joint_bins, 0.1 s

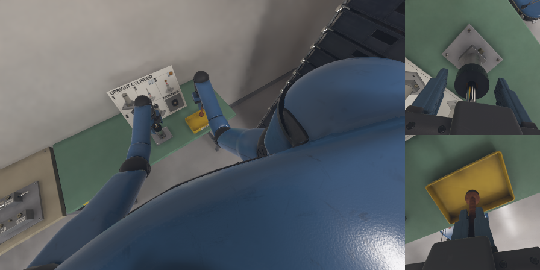R joints 11 24 82 0 -106 0, 569 -309 1021, 0 0 -100, -19 -98 0, 11. L joints -24 36 57 0 -93 -119, 595 -9 992, 0 0 -100, -60 80 0, 75. Torso joints 845. Base. Camera 84 -32 1750, 38 -22 -90, -51 -86 0

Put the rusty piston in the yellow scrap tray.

128 128 128 128 128 128 0 128 129 137 128 119 127 203 128 128 128 128
